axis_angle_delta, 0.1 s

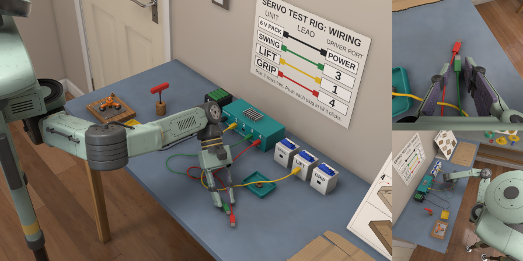R 621 -365 28, -9 -67 -74, -99 13 0, 28. Base. Camera 137 -1165 1013, 35 70 -62, 90 -44 0

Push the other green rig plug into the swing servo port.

position: 0.0 -0.1 -0.1; rotation: -0.86 -0.35 -0.38 0.1; gripper: 0.0
base: 0.0 0.0 0.0
